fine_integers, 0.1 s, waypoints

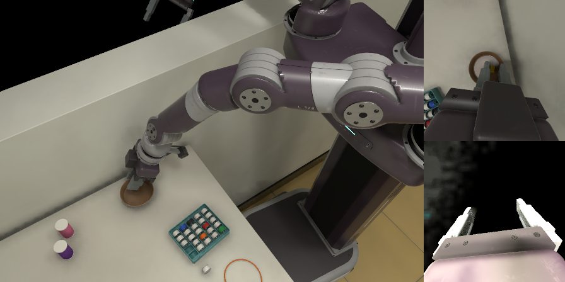R 306 -543 213, 64 23 -73, 62 -71 32, 94. L 546 -167 50, 44 -12 -89, -27 -96 0, 22. Camera 563 338 856, -26 -54 -80, -90 43 1
30570,-54289,21261,26293,11664,11269,9400,54564,-16719,4983,29648,-4045,7198,2179

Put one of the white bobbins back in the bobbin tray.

30508,-54326,21287,26291,11659,11288,9400,54347,-16065,6436,29660,-4049,7194,2179
